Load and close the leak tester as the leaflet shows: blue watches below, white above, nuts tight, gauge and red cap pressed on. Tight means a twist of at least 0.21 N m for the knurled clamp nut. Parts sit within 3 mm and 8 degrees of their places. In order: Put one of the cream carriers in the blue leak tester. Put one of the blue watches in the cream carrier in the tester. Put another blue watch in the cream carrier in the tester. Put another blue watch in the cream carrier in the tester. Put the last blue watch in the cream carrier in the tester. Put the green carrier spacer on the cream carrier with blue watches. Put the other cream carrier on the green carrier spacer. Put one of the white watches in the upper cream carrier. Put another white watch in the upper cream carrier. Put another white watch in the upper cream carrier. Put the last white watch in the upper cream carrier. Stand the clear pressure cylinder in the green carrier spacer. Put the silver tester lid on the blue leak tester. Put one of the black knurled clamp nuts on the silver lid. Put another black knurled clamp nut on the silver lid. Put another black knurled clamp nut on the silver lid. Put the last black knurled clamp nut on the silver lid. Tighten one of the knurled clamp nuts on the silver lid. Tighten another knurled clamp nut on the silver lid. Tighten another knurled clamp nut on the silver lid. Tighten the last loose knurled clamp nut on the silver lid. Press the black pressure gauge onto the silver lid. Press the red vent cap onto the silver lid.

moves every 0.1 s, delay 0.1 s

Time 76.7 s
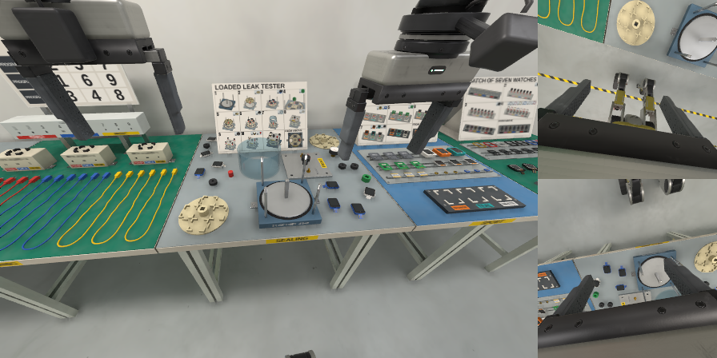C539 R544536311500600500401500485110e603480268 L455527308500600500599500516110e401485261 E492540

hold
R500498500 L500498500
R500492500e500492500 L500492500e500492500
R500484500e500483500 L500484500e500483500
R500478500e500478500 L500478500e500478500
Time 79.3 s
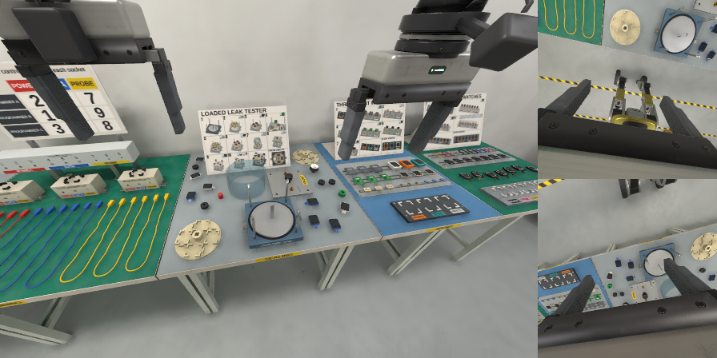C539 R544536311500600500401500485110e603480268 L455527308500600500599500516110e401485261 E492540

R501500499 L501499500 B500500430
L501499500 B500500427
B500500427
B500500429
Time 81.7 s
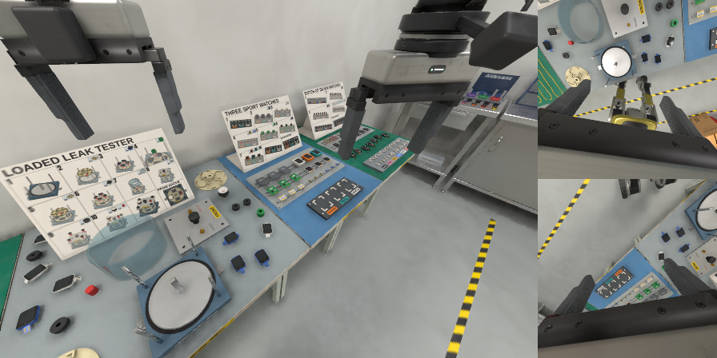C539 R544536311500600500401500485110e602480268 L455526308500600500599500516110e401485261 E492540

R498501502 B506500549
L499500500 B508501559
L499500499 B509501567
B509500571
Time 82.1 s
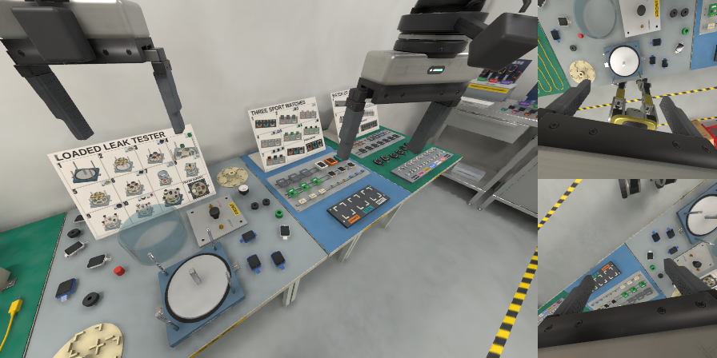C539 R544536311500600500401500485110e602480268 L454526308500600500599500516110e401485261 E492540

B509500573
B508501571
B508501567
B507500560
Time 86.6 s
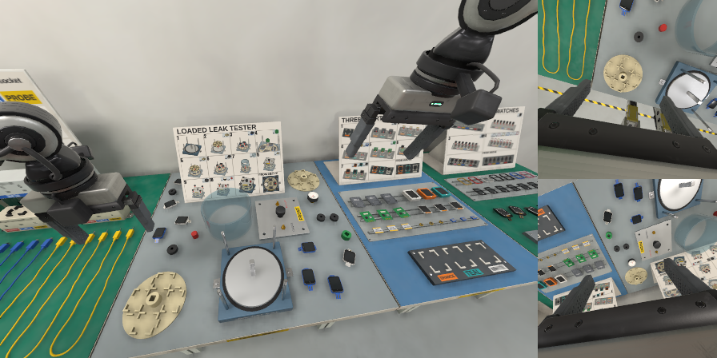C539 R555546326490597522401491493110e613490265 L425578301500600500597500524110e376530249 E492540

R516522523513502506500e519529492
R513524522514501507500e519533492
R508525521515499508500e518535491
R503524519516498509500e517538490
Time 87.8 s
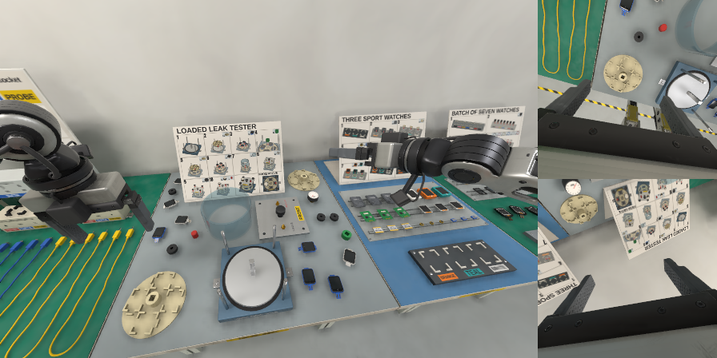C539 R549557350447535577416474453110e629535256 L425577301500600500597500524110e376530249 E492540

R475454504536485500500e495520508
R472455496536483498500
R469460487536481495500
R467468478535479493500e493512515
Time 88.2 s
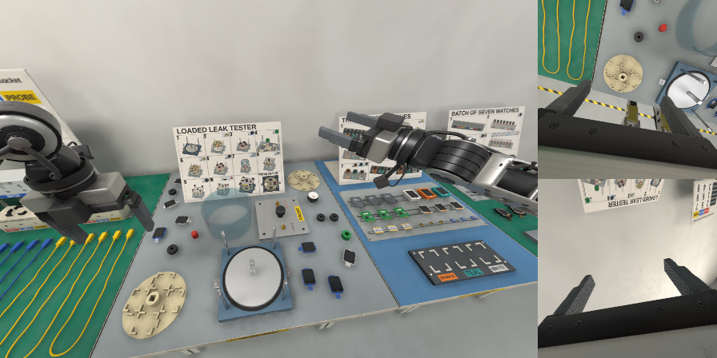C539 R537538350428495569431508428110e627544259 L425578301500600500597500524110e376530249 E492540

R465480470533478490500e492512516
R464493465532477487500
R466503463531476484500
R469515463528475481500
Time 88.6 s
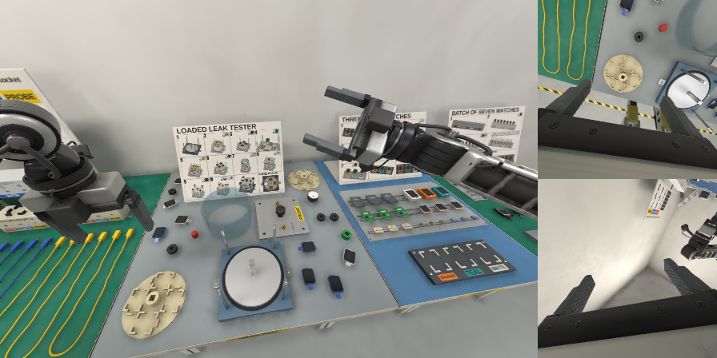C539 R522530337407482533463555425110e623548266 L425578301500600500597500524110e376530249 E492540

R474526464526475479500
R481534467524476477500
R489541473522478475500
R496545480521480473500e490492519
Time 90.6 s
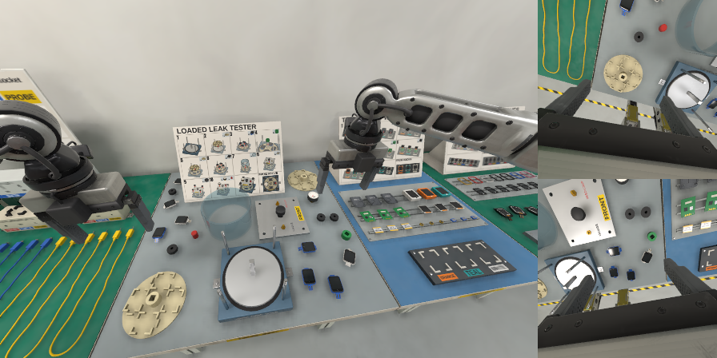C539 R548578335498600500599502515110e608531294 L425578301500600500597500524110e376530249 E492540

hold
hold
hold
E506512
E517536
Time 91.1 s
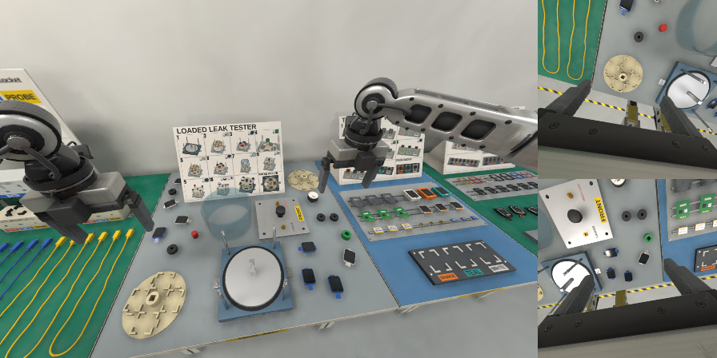C539 R549578335500600500599500515110e607530294 L425578302500600500597500524110e376530249 E492540

E528560
E532570
E526556
hold
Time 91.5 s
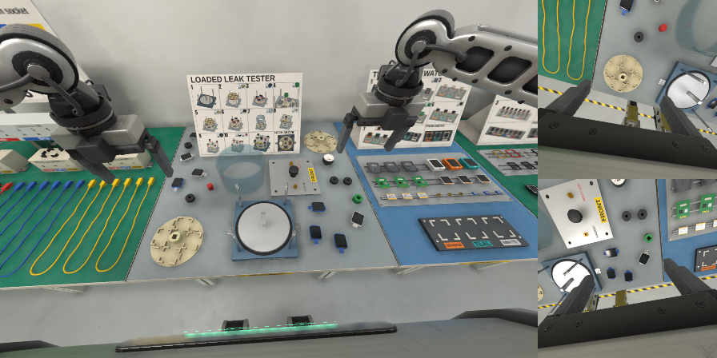C553 R560573333500600500600500504110e614526285 L434573313500600500599500513110e379525266 E498554

hold
hold
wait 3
R500501499 L500501499
R499507492500501500500 L500506493
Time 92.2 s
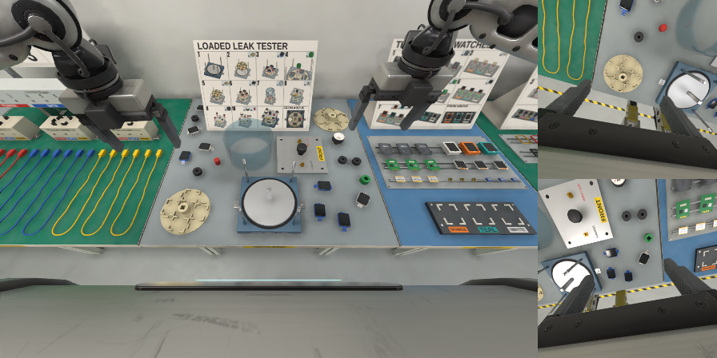C557 R564572332500600500600500501110e616524282 L437572316500600500600500509110e381524272 E500558

R497516483500502500460 L499515485500499500460
R495528469500502499460 L499528476500499500460
R493539456500503499468 L499538471500500500460
R492545447500504500500 L500543478500500500477
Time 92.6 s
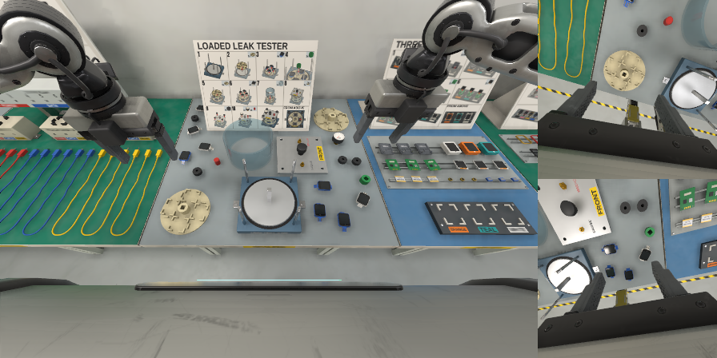C557 R563579324500600500600500498070e618527278 L437579310500600500599500510077e378526268 E500558

R491547445500504500500e512512479 L501545489
R492547453499504500500 L500546496
R494546465 L500546499
R497546480500501501500 L500545500
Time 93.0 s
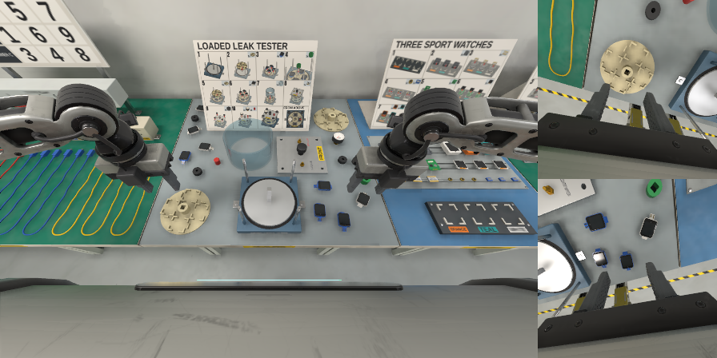C557 R559599302501600500600499492057e623533270 L437598304500600500599500510054e377532265 E500558

R499543491 L500541501
R500532497 L500531501
R500521500 L500520500
R500510500 L500510500
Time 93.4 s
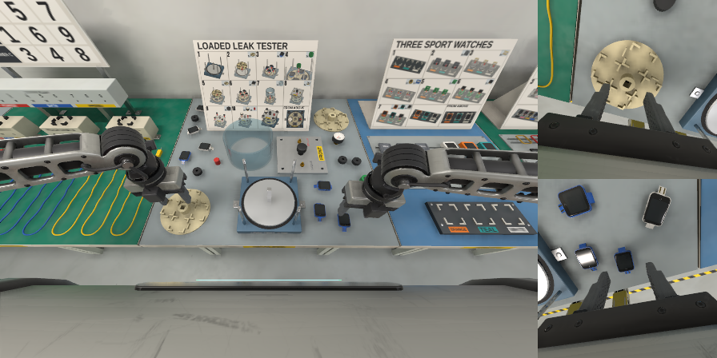C557 R558617296500600500600500491057e622540269 L437616304500600499599500510054e379538267 E500558

hold
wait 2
R500500501
hold
hold
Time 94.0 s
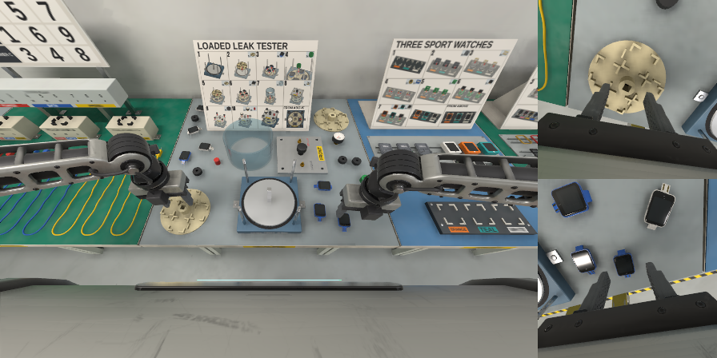C557 R558620296500600500600500491057e621541270 L437618304500600500599500510054e380539267 E500558

hold
L500508499e500500501
L500516498501500499500e501502501
L500519498
L500517499
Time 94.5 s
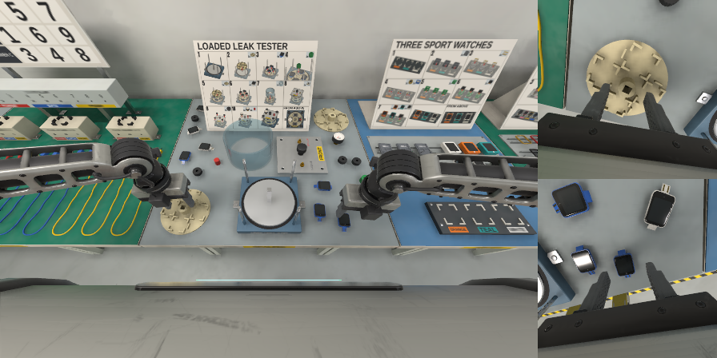C557 R558620296500600500600500491057e621541270 L437622304500600500599500510054e380540267 E500558

L500511500
L500505500500500500460
L500501500500500500460
L500500500500500500460
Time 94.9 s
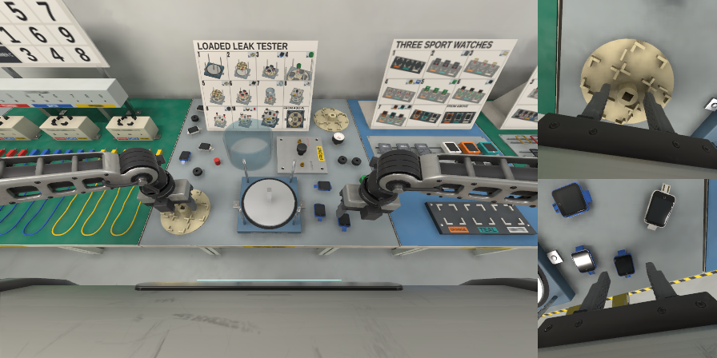C557 R558620296500600500600500491057e621541270 L437627303501600501599499510040e381542268 E500558

hold
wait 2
L500492500
L502482500
L509468501
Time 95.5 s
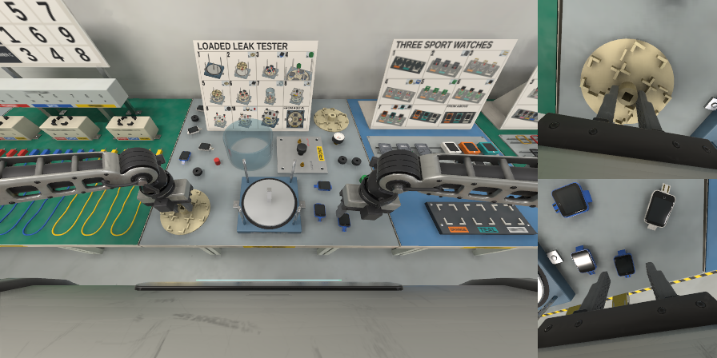C557 R558620296500600500600500491057e621541270 L437626303501600500599499510029e381541268 E500558

L519455502500499500500
L534448503500497500500
L548446504499497500500
L557447505500496500500e533489549
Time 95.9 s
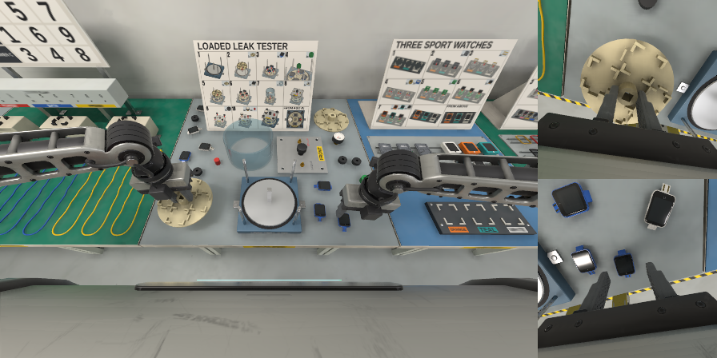C557 R558620296500600500600500491057e621541270 L445608304501600501599499512029e382537272 E500558

L561451505500496500500e541486552
L561462505500496500500e550490549
L561476505500496500500e555494543
L561492505500495499500e556499535
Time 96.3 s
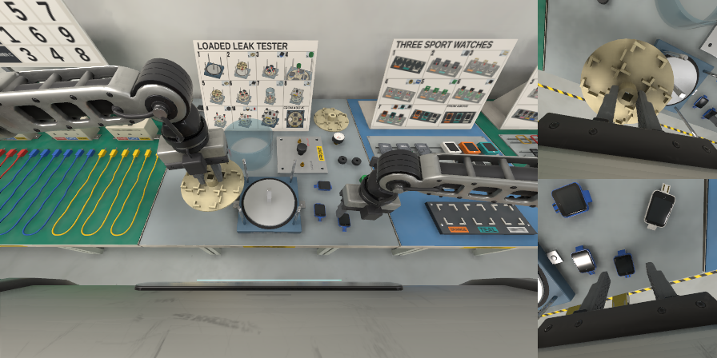C557 R558620296500600500600500491057e621541270 L471587306500600501598500518029e400533294 E500558

L559505505500496499500
L549521504501497499500
L537533504501497499500
L521531502
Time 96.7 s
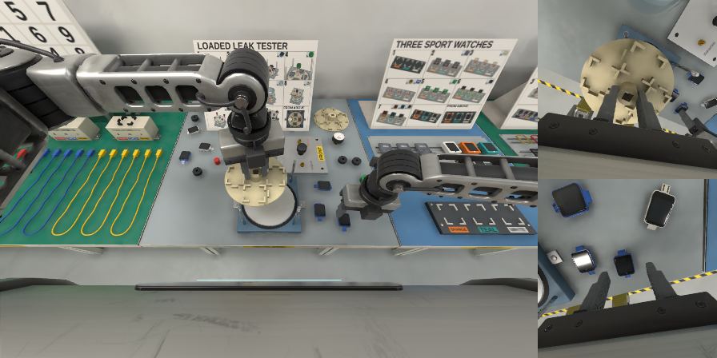C557 R558620296500600500600500491057e621541270 L495589309500600501597500524029e423534306 E500558

L508522501
L501512501
hold
hold
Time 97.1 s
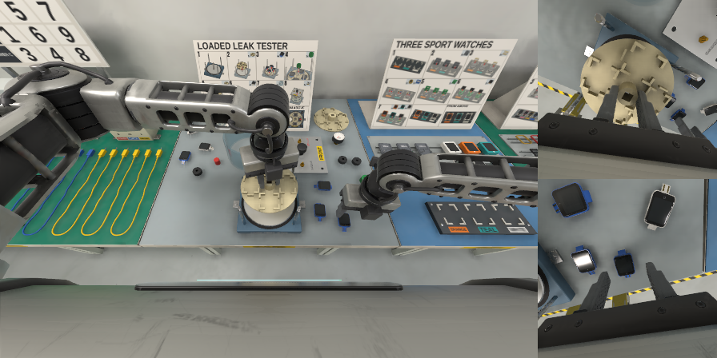C557 R558619296500600500600500491057e621541270 L501598309501600501597499526029e429540307 E500558

hold
hold
R498503499500501500500 L500501499
R496507499 L501503498499499501500
R496511499 L501504499
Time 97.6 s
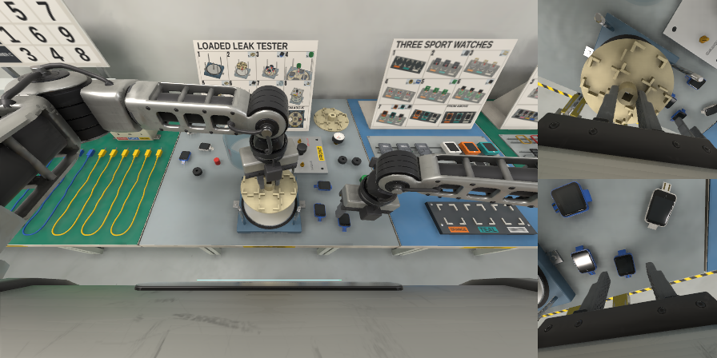C557 R558620296500600500600500491057e621542270 L501599309501600501597499526029e429540307 E500558

R498514500 L500504500500500500500
R499515500 L500505500
R500514499e496502505 L500506499
R500509500e497501504 L500506500
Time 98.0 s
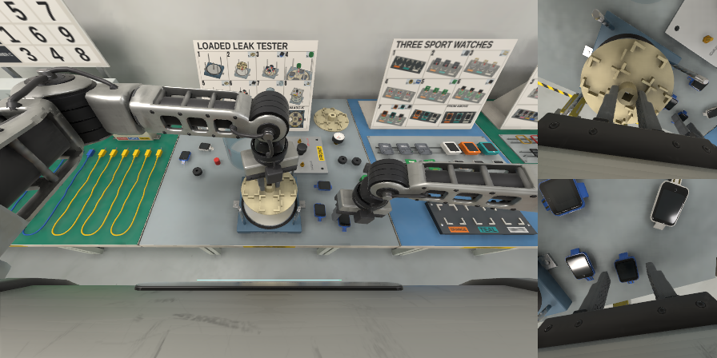C557 R557627296500600500600500490057e620545271 L501601309500600501596499526029e429541306 E500558

R500504501500501500460 L500505500
R500501500500501500460 L500503500
R500500500500500500460
R500500500500500500490
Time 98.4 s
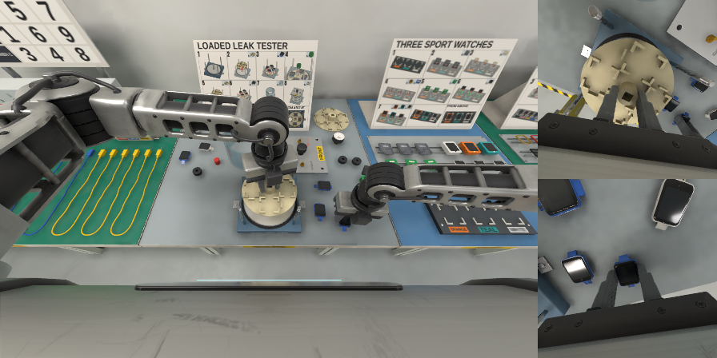C557 R557628296500600500599500490033e619545272 L501603309500600501596499526029e429542306 E500558

R500500500500500500490
R500500500500500500490
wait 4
L500504500
L500509500
L500516500
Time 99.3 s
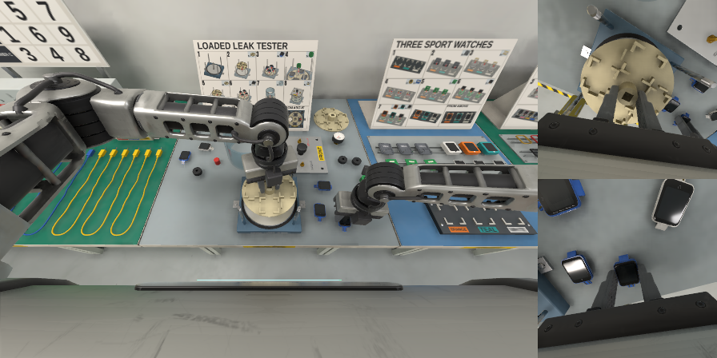C557 R557628296500600500599500490033e619545272 L501604309500600501596500526029e429543306 E500558

L500523500
L500527500
L500525500
L500518500
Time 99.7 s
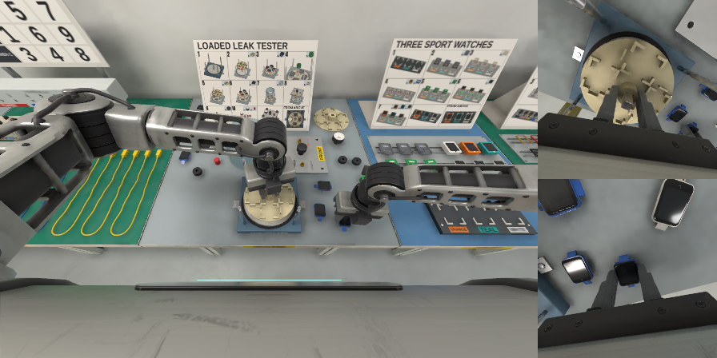C557 R557628296500600500599500490033e619545272 L501615309500600500597500526029e430547305 E500558

L500511500
L500506500
L500503500
hold
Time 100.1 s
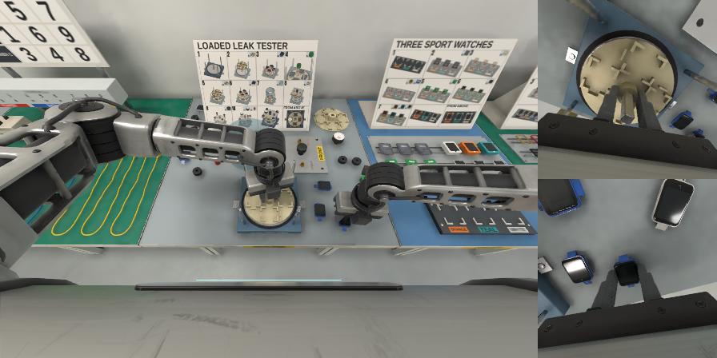C557 R557628296500600500599500490033e619545272 L501619309500600501596500526029e431550304 E500558

hold
L500500500500500500510
hold
hold
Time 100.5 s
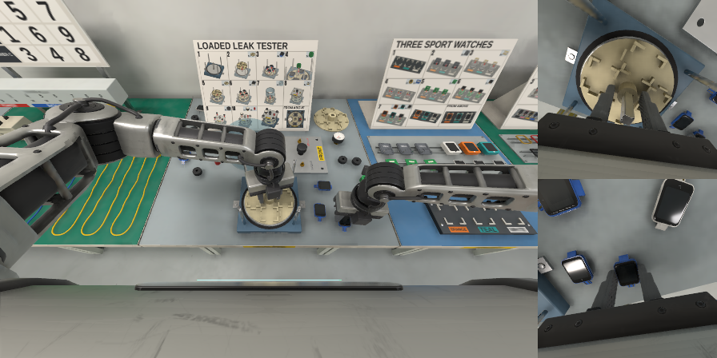C557 R557628296500600500599500490033e619545272 L501620309500600501596500526039e431550304 E500558

hold
R500498499 L500499500
R500493499 L500491500
R499485501 L499481500500499500500
R493474503 L494466501500495500500
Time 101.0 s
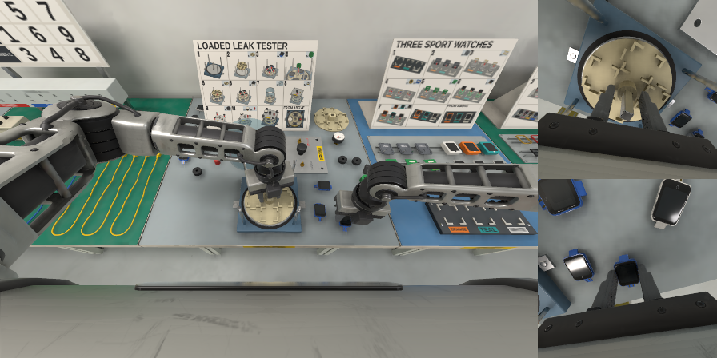C557 R557626296500600500599500490033e619544272 L502617309500600501596499526039e431549304 E500558

R485466505500499500500 L486453503500489500500
R471470509500498499500 L470447505500476500500
R459480513500497499500 L455448508499463500500
R450490516499497500500e462507543 L443460511499454500500
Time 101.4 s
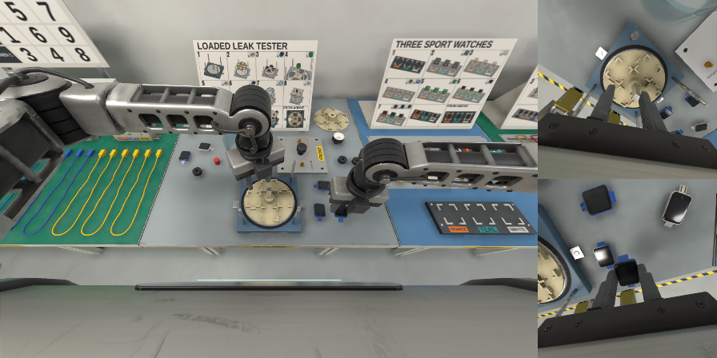C557 R548614299500600500600500492033e616542277 L492596311501600501586499551039e422540305 E500558

R447498517499497500500 L438475512499449501500
R446500517500497500500 L436488512499447501500
R448500516501497501500 L436497513500447500500
R458500512501497501500 L436501512500447500500
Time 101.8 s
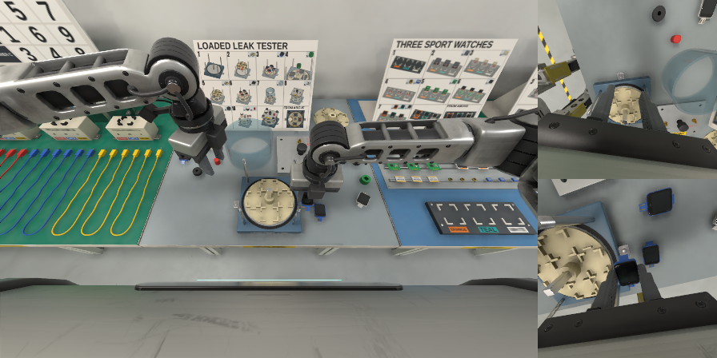C557 R525612306501600499600499496033e597546295 L465586316500600500526500597039e400534293 E500558

R471501509 L437500512500448500500
R484503505 L440500511499451501500
R494506502 L445500511500455501500
L460501508500466500500
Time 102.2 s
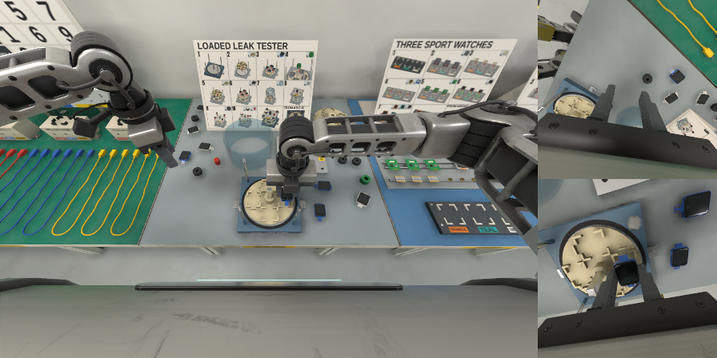C557 R513613309500600500600500498033e585549301 L438587321500600500451500587039e384533276 E500558

L476500505500479500500
L489500503500491501500
L497500501500498501500
hold
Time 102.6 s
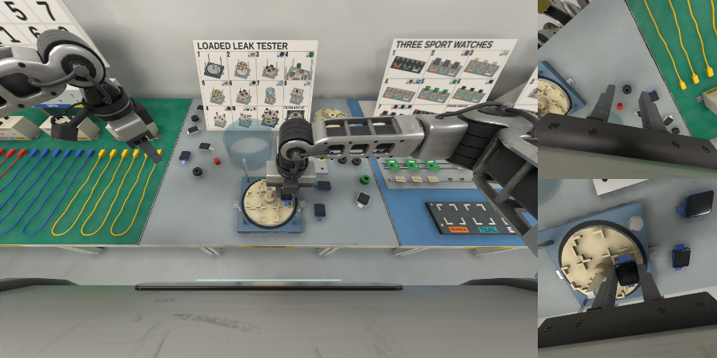C557 R513614309500600500600500498033e584549301 L428587323500600500429500570039e380532270 E500558

R500500500
L500500500
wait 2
R499505500499499500500
R499509500
R499510499
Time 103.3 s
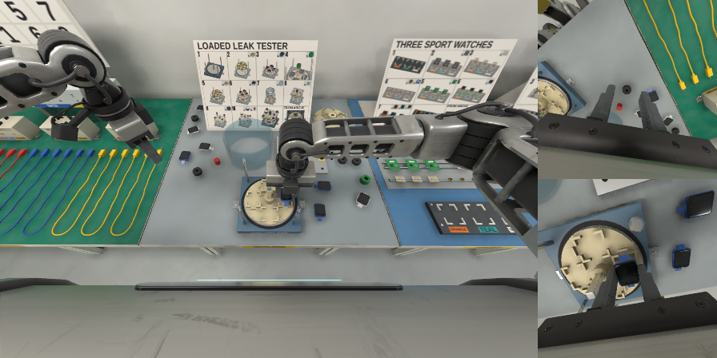C557 R513615309500600499600500499033e584550301 L428587323500600500429500571039e380532270 E500558

R500510499
R500508500
R500506500
R500504500
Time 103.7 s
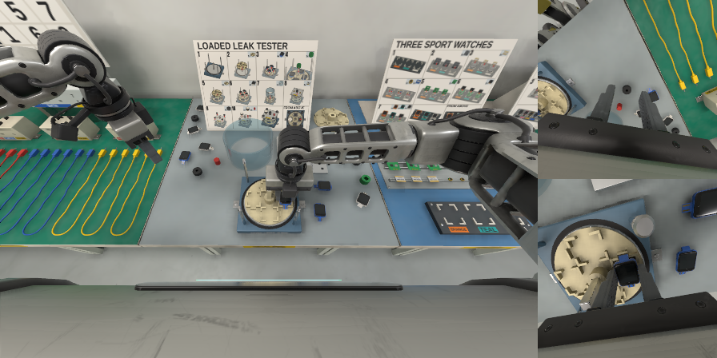C557 R513619309500600499600500499033e584552300 L428587323500600500429500571039e380532270 E500558

R500503500
hold
hold
R500501500500500500510
R500501500500500500507
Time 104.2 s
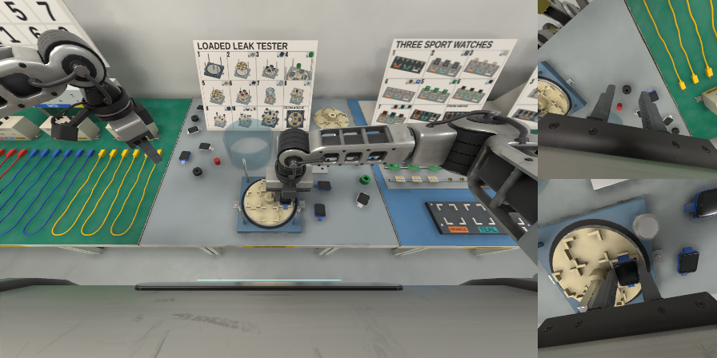C557 R513620309500600499600500499033e583552300 L428587323500600500429500571039e380532270 E500558

hold
hold
R500497500
R500489500
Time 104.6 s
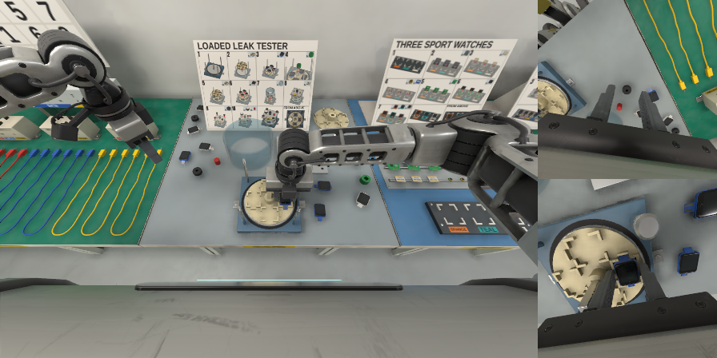C557 R513620309500600499600500499040e584552300 L428587323500600500429500571039e380532270 E500558

R506483499
R515483497500501499500e515487498
R529488494500502500508e528486491
R545495490500503500500
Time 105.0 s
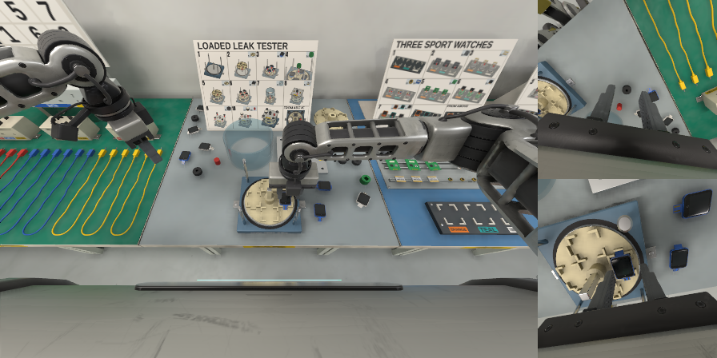C557 R516614309500600499600500499040e587549300 L429587323500600500429500571039e380532270 E500558

R550502488500503500500
R544508489500502500500
R531513493500502500500
R516517497
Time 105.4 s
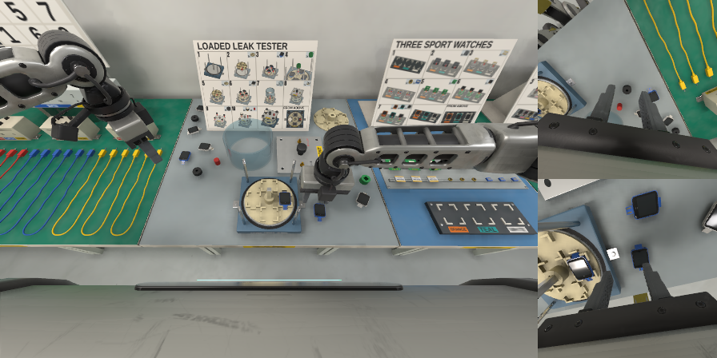C557 R535614304500600500600500495048e605545289 L428587323500600500429500571039e380532270 E500558

R506514499
R502507499
R500501500
hold
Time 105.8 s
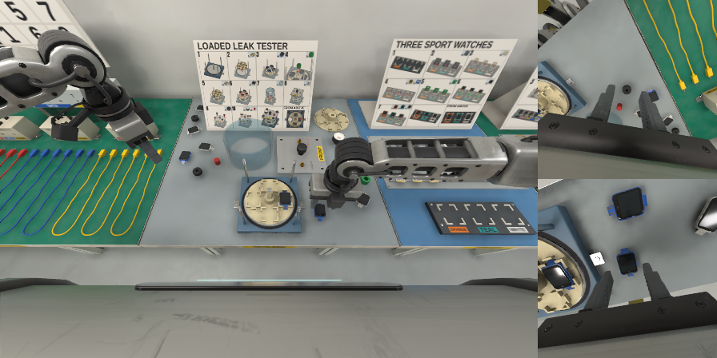C557 R540620303500600500600500494048e608547286 L428587323500600500429500571039e380532270 E500558

hold
hold
R500508500
R500517500500501500500
R500520500
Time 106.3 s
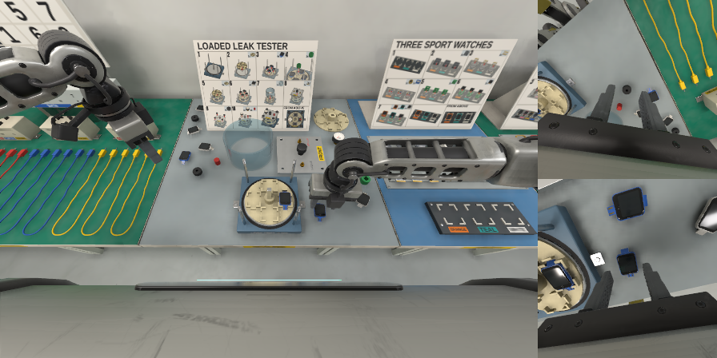C557 R540621303500600500600500494048e608547286 L428587323500600500429500571039e380532270 E500558

R500517500
R501511500
R500505500500500500460
R500502500500500500460
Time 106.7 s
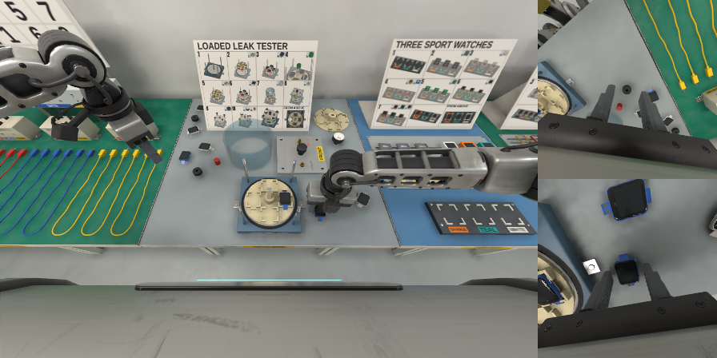C557 R540628303500600500600500493048e606551286 L428587323500600500429500571039e380532270 E500558

R500500500500500500464
hold
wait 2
R500494500
R499485500500499500500
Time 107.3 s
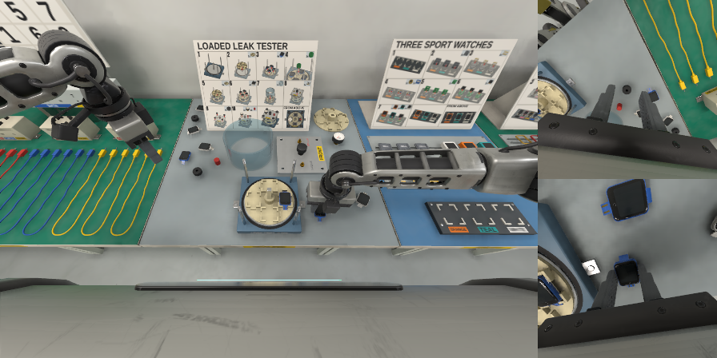C557 R540628303500600500600500493033e606551286 L428587323500600500429500571039e380532270 E500558

R495471502500495500500
R490460505500489500500e497480512
R481454509500477500500 Le499497499
R473453513500466499500
